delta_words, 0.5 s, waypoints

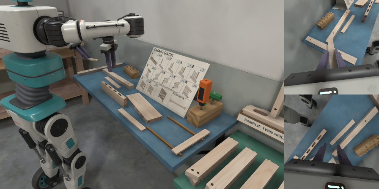R -192 415 1096, 4 100 7, 35 -8 93, 45. L -437 445 1413, 67 73 -14, -28 8 -96, 27. Base. Camera 563, 0 49 87, 100 -1 0

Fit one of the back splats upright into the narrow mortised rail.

R right 2 near 1 tipaway 0 L right 2 near 2 tipaway 0 close 26 B454500505
